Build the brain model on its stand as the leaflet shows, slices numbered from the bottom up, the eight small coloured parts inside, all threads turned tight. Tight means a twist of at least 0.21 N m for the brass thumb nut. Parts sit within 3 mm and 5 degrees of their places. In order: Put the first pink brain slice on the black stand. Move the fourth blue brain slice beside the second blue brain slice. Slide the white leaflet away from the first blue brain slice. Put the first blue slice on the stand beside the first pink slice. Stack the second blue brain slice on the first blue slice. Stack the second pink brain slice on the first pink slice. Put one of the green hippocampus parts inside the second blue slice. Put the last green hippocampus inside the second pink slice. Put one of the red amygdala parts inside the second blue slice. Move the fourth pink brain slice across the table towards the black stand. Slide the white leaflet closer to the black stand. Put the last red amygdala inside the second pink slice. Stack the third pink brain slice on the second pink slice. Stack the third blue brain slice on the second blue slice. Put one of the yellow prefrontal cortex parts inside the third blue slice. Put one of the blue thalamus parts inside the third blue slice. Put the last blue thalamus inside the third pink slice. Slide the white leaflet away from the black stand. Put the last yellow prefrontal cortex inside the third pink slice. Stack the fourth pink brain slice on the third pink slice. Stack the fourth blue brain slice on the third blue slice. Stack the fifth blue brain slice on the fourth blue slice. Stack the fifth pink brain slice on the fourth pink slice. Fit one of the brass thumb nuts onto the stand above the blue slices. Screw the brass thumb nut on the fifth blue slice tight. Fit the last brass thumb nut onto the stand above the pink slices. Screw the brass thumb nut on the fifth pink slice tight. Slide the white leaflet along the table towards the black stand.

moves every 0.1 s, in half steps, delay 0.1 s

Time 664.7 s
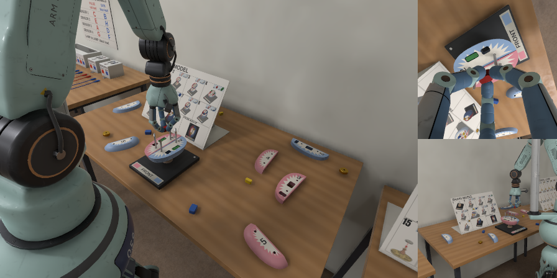C535 R471602406500600500401500517010t500489647i510506646m486508646e456470355

R500502500500498500500
R503512500497490497500
R504528498494482497500
R504546498496486499500
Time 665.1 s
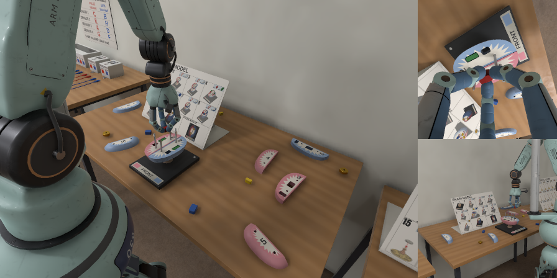C535 R471604406501600498401501512010t500489647i510506646m486508646e456472358

R503556500499494499500
R500562500
R500562500
R500554500
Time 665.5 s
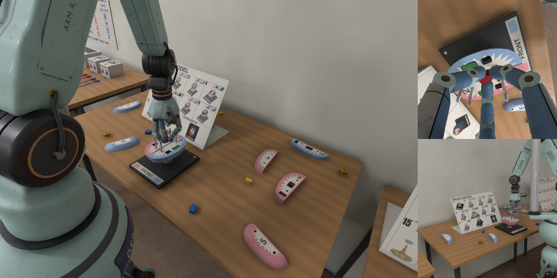C535 R471616405501600497400502507010t500489647i510506646m486508646e461478368

R500540500
R499526499
R500514500
R500510500t499507497i498498499
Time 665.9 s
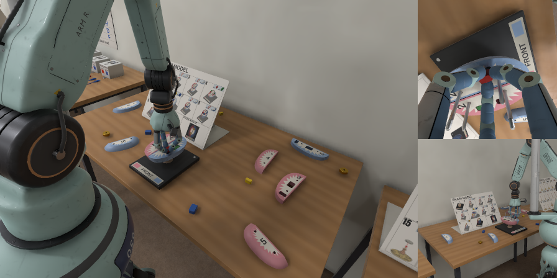C535 R471624405501600497400502507010t500489647i510506646m486508646e462482373

R500508500
hold
hold
Rt499506497m507493496
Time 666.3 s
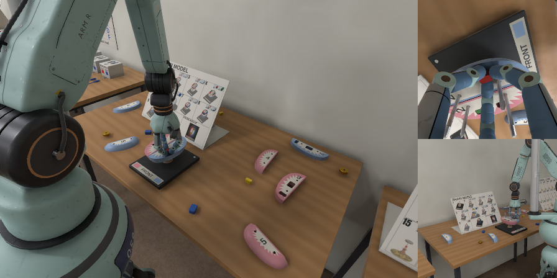C535 R471625405501600497400502507010t500489647i510506646m486508646e463483374

Rt499505498i499499500m506495497
Rt500504498m504496498
Rt500501499i499500499m501499499
Rt500499500i501500500m499500500
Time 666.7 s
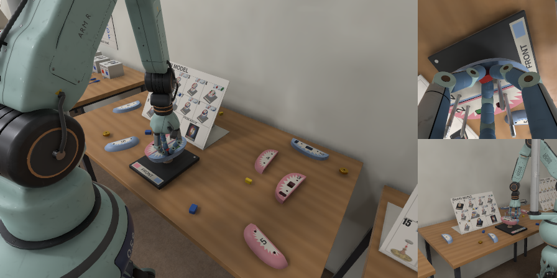C535 R471625405501600497400502507011t500488647i511506647m486509646e463483374

Rt500497500i503502500m497501500
R500496500t500495500i505503500m496502500
R500480500t500491499i506503500m494503500
R500460500t500494500i504503500m496502500
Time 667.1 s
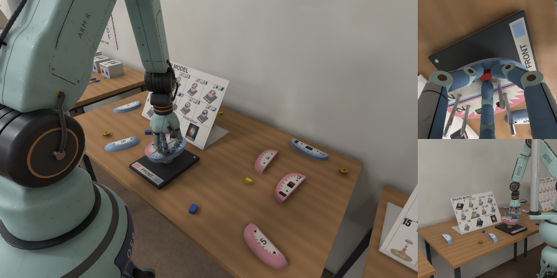C535 R471625405501600497400502507018t500484647i514508646m482510646e463482374

R500438500i503502500m501500500
R500424500
R500426500
R500440500
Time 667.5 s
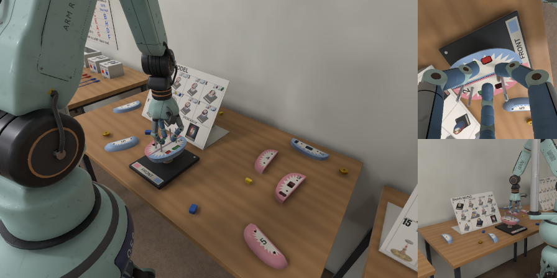C535 R471611405502600497400502507025t500479647i517510646m482511646e459475364

R500466500
R500488500
hold
hold
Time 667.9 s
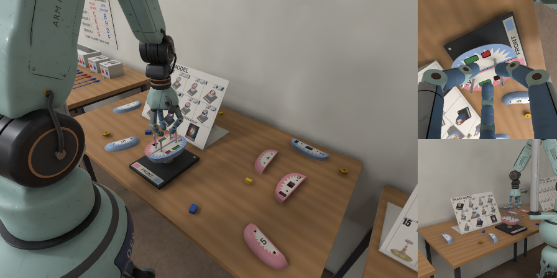C535 R471604405501600497400502507025t500479647i518510646m482511646e456471358

Rt500497499i502501499m498501499
Ri504502501m496502501
Ri505503502m495502502
Rt500496500i505503502m495502502
Rt500496500i505503501m495503501
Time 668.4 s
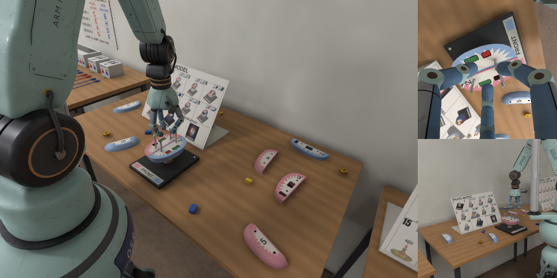C535 R471604405501600497400502507032t500476646i521512647m479512647e456471358

Rt500495500i505503501m495503501
Rt500495500i505503501m495503501
Rt500495500i505503501m495503501
Rt500495501i505503501m495503501
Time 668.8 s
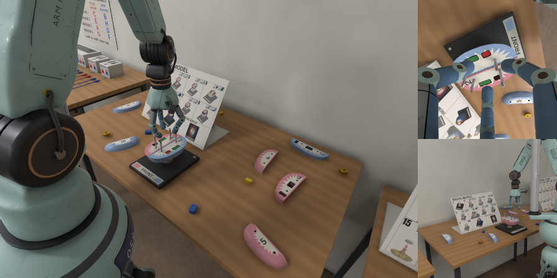C535 R471604405501600497400502507045t500470646i527515648m473515649e456471358

Ri505503501m495503501
Ri505503501m495503501
Ri505503501m495503501
R501500501i516509501m484509501
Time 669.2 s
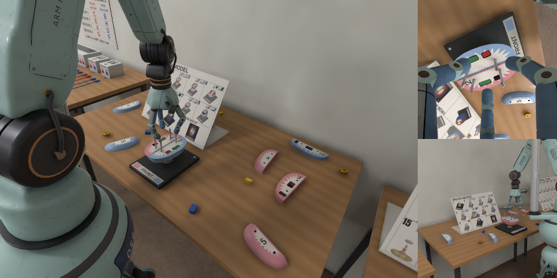C535 R471604405501600497400502507056t500466647i533519650m468519650e456471358

R513492504500508500500i516509500m484509500
R527486506500518500500i516510500m484510500
R543490506500536500500i516510498m484510498
R554498508501554501500i516509497m484510497
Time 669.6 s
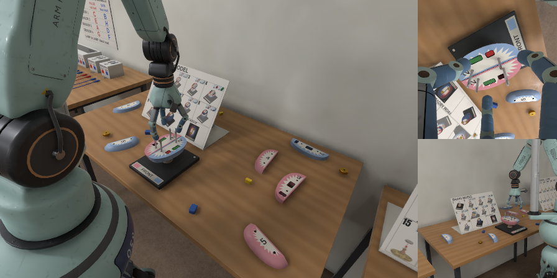C535 R474603406501600497401502513079t500466647i548527650m453527650e457471357

R564506512503566500500i514508497m485508497
R567512515503574500500i511506497m489506497
R566514513503578500500
R564516512501576501500i503502499
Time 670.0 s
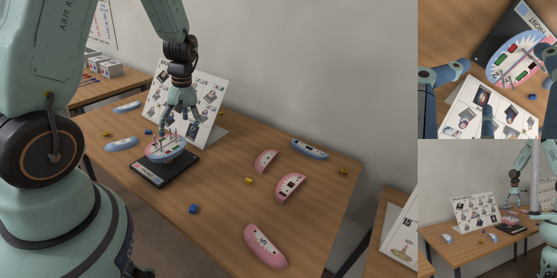C535 R489604409499600498422500563108t500466647i566538647m434538647e465475360

R564516512501576501500
R566518511500578500500
R564518512500578500500
R564518512501578501500
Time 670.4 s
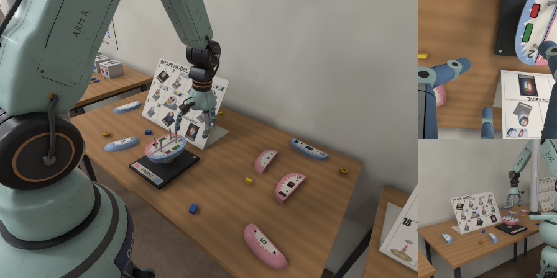C535 R503608412497600499471500596110t500466647i568539646m432539647e474481364

R563518511501578501500
R563520511500578503500
R562520512499578501500
R562520512499578501500
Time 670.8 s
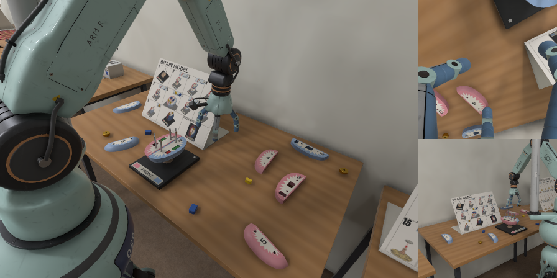C535 R515611414496600501522500598110t500466647i568539646m432539647e480486366

R563520511500578503500
R566520511500578503500
R564520512499578501500
R562522512497578503500
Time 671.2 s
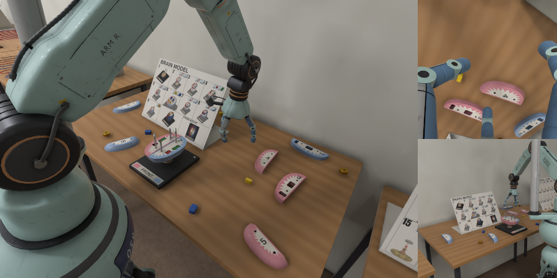C535 R529616417494600502572503569110t500466647i568539646m432539647e488494368

R562524512499576504500
R564524512499576504500
R564524512497576503500
R564526512497576503500
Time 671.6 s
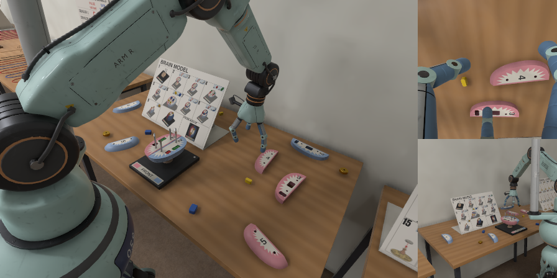C535 R542621420492600504598507518110t500466647i568539646m432539647e496505371

R564528512497574503500
R566532511496572504500
R557532511499560504500
R549532509500548503500
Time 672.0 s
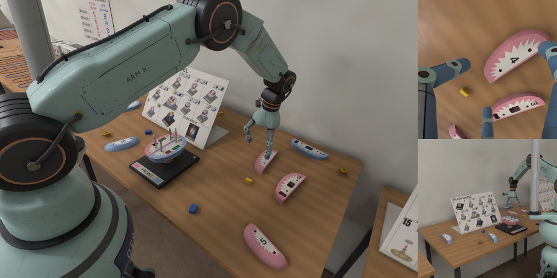C535 R558628423491599505590510457110t500466647i568539646m432539647e506523373

R537530506499532501500
R524530506500518500500
R513520504
R504506501500502500500
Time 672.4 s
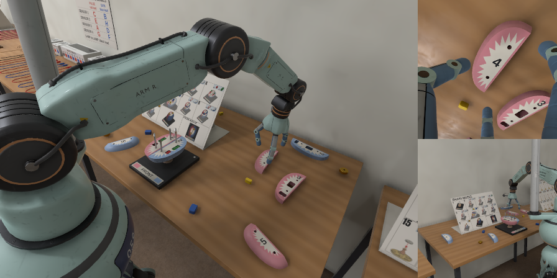C535 R565634424490599506579511439110t500466647i568539646m432539647e509533373

hold
R499500499
hold
R500504500
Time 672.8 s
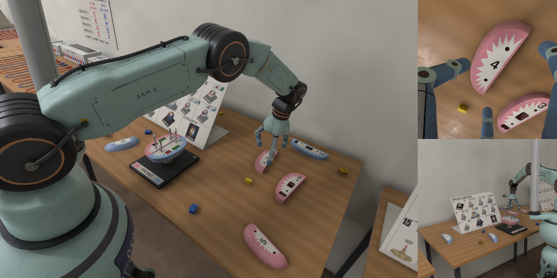C535 R565634424490599506578511439110t500466647i568539646m432539647e509533373

R497526500499498499500
R497548500
R497552500501498499500
R500542500
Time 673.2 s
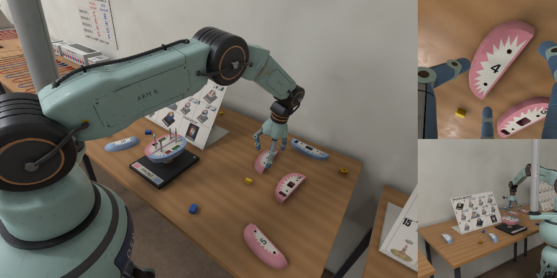C535 R565640424491599505579511440110t500466647i568539646m432539647e510536374

R500524500
R500510500500500500500
R500500500
hold
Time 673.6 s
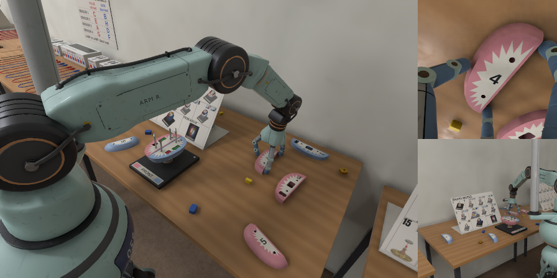C535 R565646424491599506579511440110t500466647i568539646m432539647e510540374

Rt500510499i497498500m503498500
Rt500513499
Rt500511500
Rt500514498
Rt500518495i499498501
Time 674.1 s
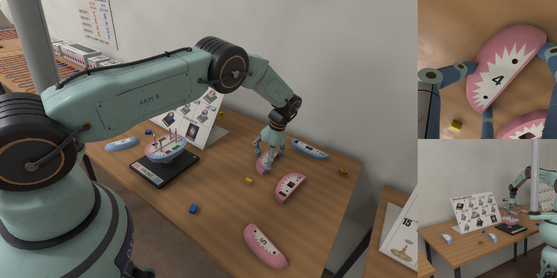C535 R565645424491599506579511440101t500475647i565539646m435539646e510540374

Rt500521492i499496501m502496501
Rt500520490i498492502m502492502
Rt500517491i497487502m503487502
Rt500513492i496483502m504483503
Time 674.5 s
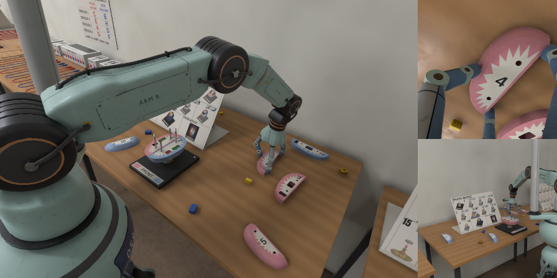C535 R565645424491599506579511440100t500482647i565542646m435543646e510540374

Rt500511493i494482503m506482503
hold
hold
hold
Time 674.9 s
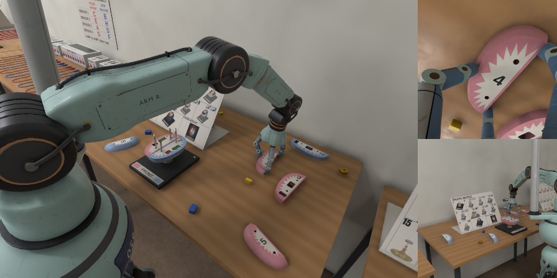C535 R565645424491599506579511440099t500477647i565538647m435538647e510540374

hold
R500498500
R500480500
R497460500
R478444491
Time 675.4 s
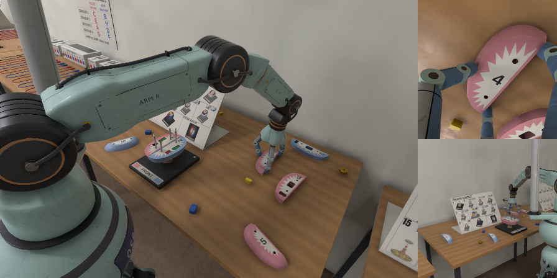C535 R565644424491599506579511440099t500477647i565537647m435537647e510539374

R455440478
R429452469
R411472461
R404488457
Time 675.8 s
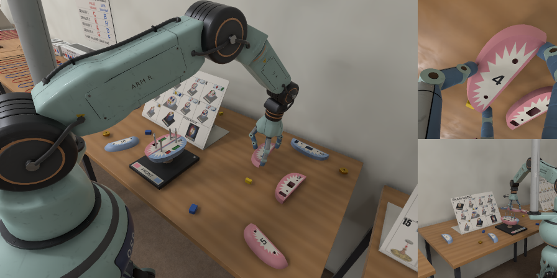C535 R553632419492599506579511440099t500477647i565537647m435537647e503515371

R403492456
R403496456
R401498457
R400502456497500500500
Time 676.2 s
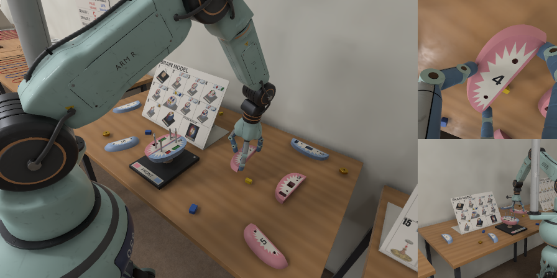C535 R532631409492599506579510440099t500477647i565537647m435537647e495500367

R403504456
R404510457
R410518460
R429534469
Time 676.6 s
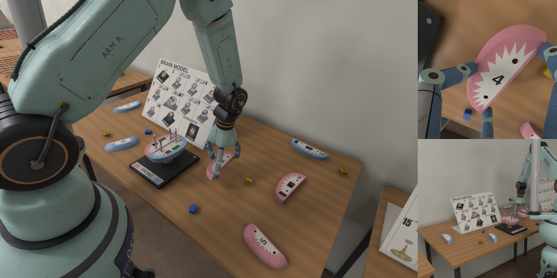C535 R511633399492600505579509440099t500477647i565537647m435537647e488493366

R452550479
R477552490
R493542496
R500522500
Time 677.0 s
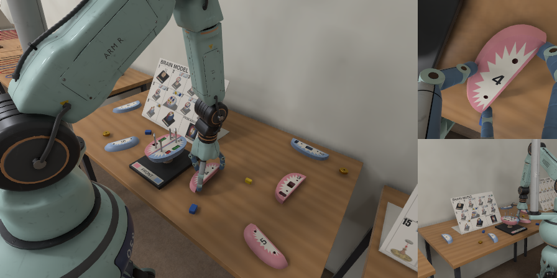C535 R502642395492600505579509440099t500476647i565537647m435537647e490497370

hold
R500500500
hold
hold
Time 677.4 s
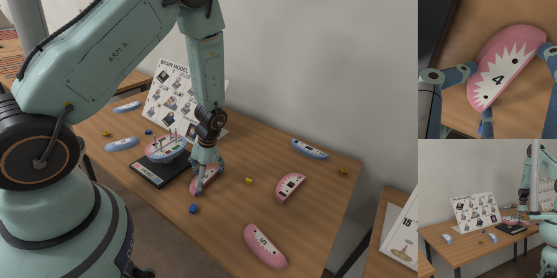C535 R502645395492600505579509440099t500476647i565537647m435537647e491499371

R500502500
R500504500
R500504500
R500500500
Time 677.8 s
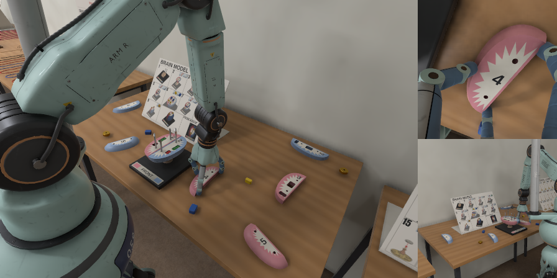C535 R502645395492600505579510440099t500476647i565537647m435537647e492500371

hold
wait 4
Rt500501500i502501500m498501500
Rt500487499i503502500m497502500
Rt500489498i502501501
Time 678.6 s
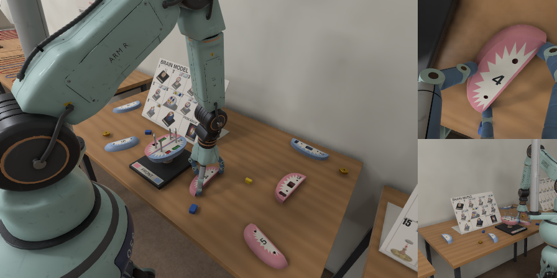C535 R502645395492600505579510440101t500475647i565538647m435538647e491500371

Rt500491497i502500501m497500500
Rt500494500i501500500m499500500
Rt500499501
Rt500501502m501500500
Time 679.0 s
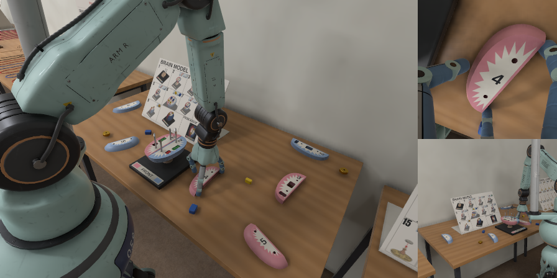C535 R502645395492600505579509440112t500465645i568539647m431539647e491500371

hold
hold
Rt500502500
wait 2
R500482500
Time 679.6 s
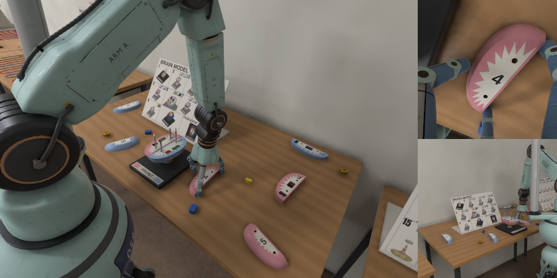C535 R502645395492600505579509440110t500467647i568539647m432539647e491500371

R500462500
R500448500
R500448500
R500466500
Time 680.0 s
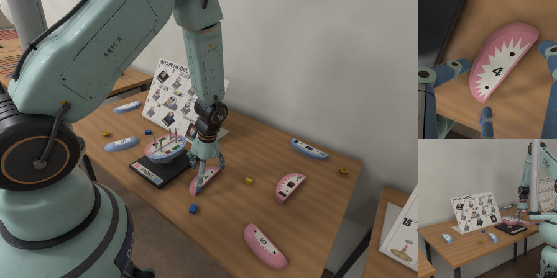C535 R502638395492600505579509440110t500467647i568539647m432539647e488494368

hold
hold
hold
B501500500
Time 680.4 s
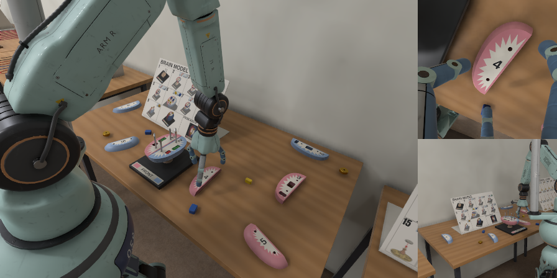C535 R502634395492600505579509440110t500467647i568539647m432539647e486491366

B509502500
B523504500
B538507500
B548509500
